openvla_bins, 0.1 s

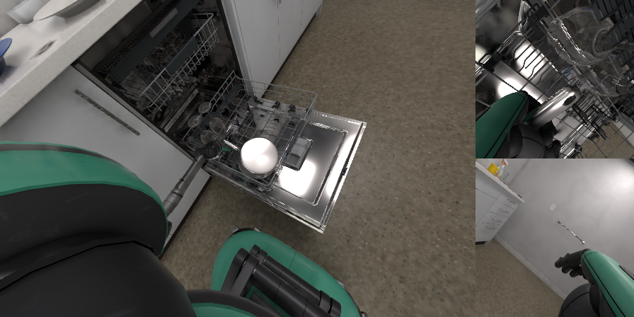R 498 -161 95, 42 -18 89, 8 -97 -23, 96, tips 15 -12 123, 22 106 124, 3 106 126, -13 106 122, -28 104 102. L -38 -136 798, 52 -78 34, -5 -42 -91, 0, tips 8 -39 123, 21 -33 82, 6 -41 92, -10 -41 103, -22 -40 91. Base. Head 35 40. Camera 993, -27 -42 -87

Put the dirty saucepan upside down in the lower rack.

128 128 128 128 128 128 255 128 128 128 128 128 128 128 128 128 128 128 128 128 128 128 127 131 131 117 121 131 0 128 128 128 128 128 128 128 128 129 128 127 129 128 128 129 128 128 128 128 128
